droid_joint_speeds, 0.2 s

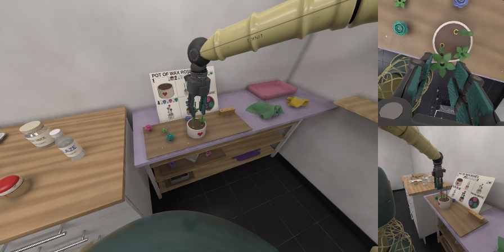R joints 137 14 60 106 134 68 37, 606 103 196, -1 0 -100, 55 -83 -1, 38. Torso joints 522. Camera 131 20 528, 72 18 -67, 25 -97 0

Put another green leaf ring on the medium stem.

[-0.03, -0.03, 0.00, -0.04, -0.01, -0.01, 0.00, 0.71, 0.000]
